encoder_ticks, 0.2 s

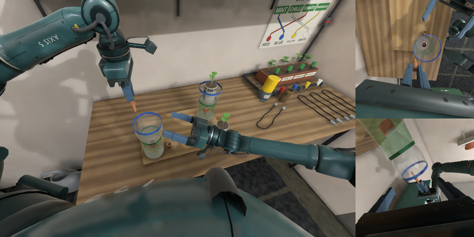R joints 64 27 -103 95 -144 -35 -136, 389 114 968, -1 98 17, -95 -7 30, 110. L joints 87 58 -69 117 -85 106 -10, 398 247 1056, 3 1 -100, -93 -36 -3, 12. Torso joints 402. Base. Head 14 48. Camera 105 19 1327, 65 17 -75, 25 -97 0
2779,2356,877,3125,407,1652,499,110,3036,2710,1261,3380,1084,3258,1934,12,402,0,0,2048,2213,2597

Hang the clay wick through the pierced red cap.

2843,2435,843,3235,543,1754,652,110,3047,2654,1208,3408,1085,3220,2020,9,397,0,0,2048,2212,2596
